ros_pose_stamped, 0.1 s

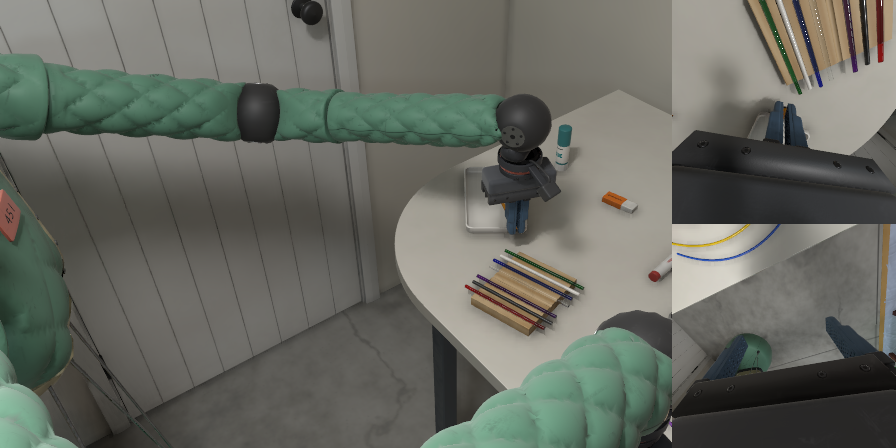R 680 -579 965, 0 0 -100, 0 -100 0, 110. L 897 -74 859, 1 0 -100, -97 25 -1, 5. Camera 338 -874 1692, 22 74 -64, 92 -37 -11
right_pose: {position: {x: 0.6805, y: -0.5795, z: 0.9649}, orientation: {x: -1.000, y: 0.000, z: 0.000, w: 0.001}}
right_gripper: {position: 0.1100}
left_pose: {position: {x: 0.8971, y: -0.0736, z: 0.8586}, orientation: {x: -0.614, y: 0.789, z: -0.002, w: 0.003}}
left_gripper: {position: 0.0047}

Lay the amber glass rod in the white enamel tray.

right_pose: {position: {x: 0.6803, y: -0.5795, z: 0.9650}, orientation: {x: -1.000, y: 0.000, z: 0.000, w: 0.000}}
left_pose: {position: {x: 0.9016, y: -0.0296, z: 0.8560}, orientation: {x: -0.550, y: 0.835, z: -0.001, w: 0.002}}
left_gripper: {position: 0.0000}
